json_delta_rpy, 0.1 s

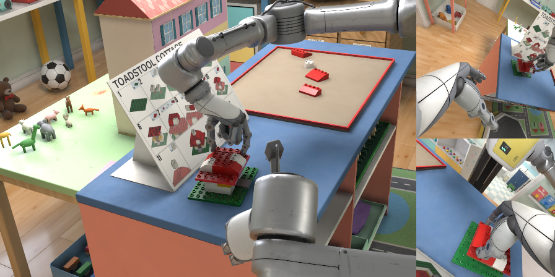R 631 -152 76, 0 1 -100, -90 43 1, 39, tips 12 11 134, 17 84 135, 7 49 68, -11 46 60. L 603 299 176, -53 -63 -57, -83 25 50, 104, tips 9 10 133, 25 -112 135, 6 -113 135, -11 -113 131. Base. Camera 719 974 716, -3 -88 -48, -100 7 -7

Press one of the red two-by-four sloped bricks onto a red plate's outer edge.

{"right": {"position": {"x": -0.2, "y": 0.3, "z": -2.4}, "grip": 0.23}}
